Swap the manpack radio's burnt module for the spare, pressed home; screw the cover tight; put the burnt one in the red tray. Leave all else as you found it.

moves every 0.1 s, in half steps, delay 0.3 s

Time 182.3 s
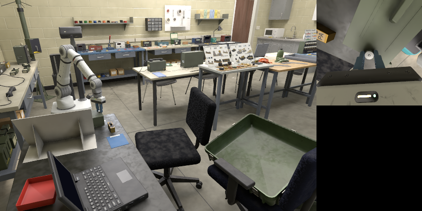C523 R381666613500600500416500554025e318552655

R500500500500608500500
R500500500500606500500
R500500500500606500500
R500500500500608500500
R500500500501608502500
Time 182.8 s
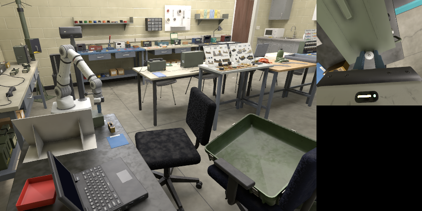C523 R381666613500600500497500600025e318552655

R500500500499606503500
R500500500498606501500
R500500500498608501500
R500500500500608500500
R500500500500606500500
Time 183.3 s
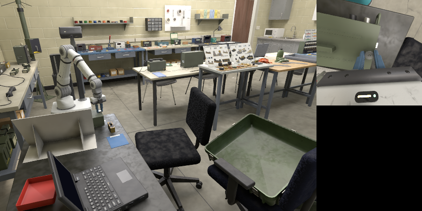C523 R381666613500600500580500559025e318552654

R500500500499606503500
R500500500499608503500
R500500500500608500500
R500500500500606500500
R500500500500606500500
